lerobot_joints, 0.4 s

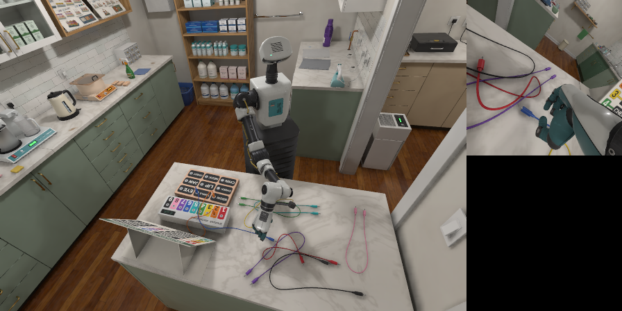R joints 43 -3 65 -27 -79 41, 642 -270 916, 0 0 -100, 75 -66 0, 6, tips 18 32 106, 18 62 108, 6 44 74, -10 40 66, -21 39 59. Torso joints 366. Base. Camera 1122 -451 1898, -73 12 -68, 24 97 -9
{"j1.pos": 43.2, "j2.pos": -3.2, "j3.pos": 64.7, "j4.pos": -27.2, "j5.pos": -78.6, "j6.pos": 41.4, "grip.pos": 6, "thumb_x.pos": 17.6, "thumb_y.pos": 32.1, "thumb_z.pos": 106.1, "index_x.pos": 17.9, "index_y.pos": 61.7, "index_z.pos": 107.8, "middle_x.pos": 6.5, "middle_y.pos": 43.6, "middle_z.pos": 74.2, "ring_x.pos": -10.0, "ring_y.pos": 40.4, "ring_z.pos": 66.0, "little_x.pos": -21.1, "little_y.pos": 39.5, "little_z.pos": 59.4, "t1.pos": 366.2, "forward.pos": 0.0, "left.pos": 0.0, "turn_left.pos": 0.0}

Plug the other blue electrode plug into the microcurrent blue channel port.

{"j1.pos": 43.7, "j2.pos": -3.9, "j3.pos": 60.8, "j4.pos": -28.4, "j5.pos": -76.0, "j6.pos": 44.6, "grip.pos": 6, "thumb_x.pos": 17.5, "thumb_y.pos": 31.2, "thumb_z.pos": 106.6, "index_x.pos": 17.7, "index_y.pos": 61.9, "index_z.pos": 107.9, "middle_x.pos": 6.4, "middle_y.pos": 43.7, "middle_z.pos": 74.4, "ring_x.pos": -10.1, "ring_y.pos": 40.4, "ring_z.pos": 66.1, "little_x.pos": -20.8, "little_y.pos": 39.4, "little_z.pos": 59.4, "t1.pos": 366.2, "forward.pos": 0.1, "left.pos": 0.1, "turn_left.pos": 0.0}
